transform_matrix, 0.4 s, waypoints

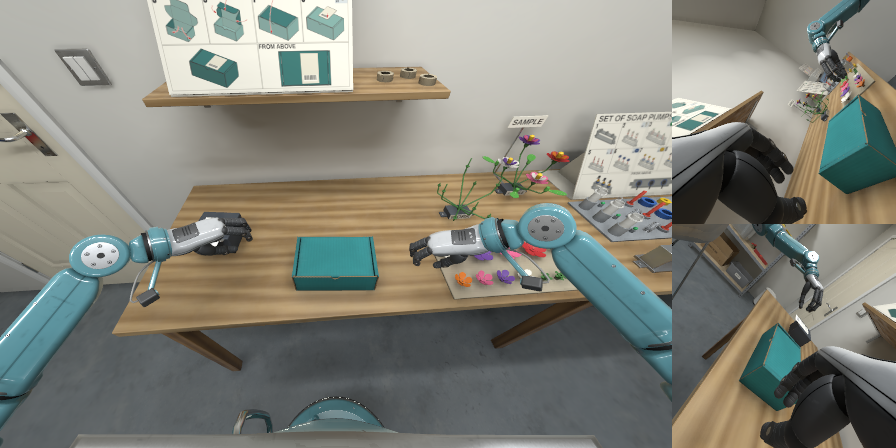R 431 -215 138, 19 10 -98, 18 97 14, 30, tips 15 24 125, 21 69 125, 4 69 126. L 465 227 166, 42 -35 -84, -41 75 -52, 29, tips 15 -25 124, 21 -70 125, 4 -69 125. Base. Head 0 48. Camera 145 0 586, 67 0 -74, 0 -100 0
right matrix: -0.964 0.183 0.194 0.431 0.206 0.973 0.105 -0.215 -0.169 0.141 -0.975 0.138; gripper: 0.030; thumb: 0.015 0.024 0.125; index: 0.021 0.069 0.125; middle: 0.004 0.069 0.126
left matrix: -0.811 -0.410 0.417 0.465 -0.560 0.749 -0.353 0.227 -0.167 -0.520 -0.838 0.166; gripper: 0.029; thumb: 0.015 -0.025 0.124; index: 0.021 -0.070 0.125; middle: 0.004 -0.069 0.125
base: 0.000 0.000 0.000
head: 0.001 0.836

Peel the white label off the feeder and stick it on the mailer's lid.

right matrix: -0.964 0.183 0.194 0.431 0.205 0.973 0.104 -0.215 -0.169 0.140 -0.976 0.137; gripper: 0.031; index: 0.021 0.069 0.126; middle: 0.004 0.069 0.125
left matrix: -0.573 -0.452 0.683 0.451 -0.816 0.387 -0.429 0.368 -0.071 -0.804 -0.591 0.182; gripper: 0.030
head: 0.000 0.833
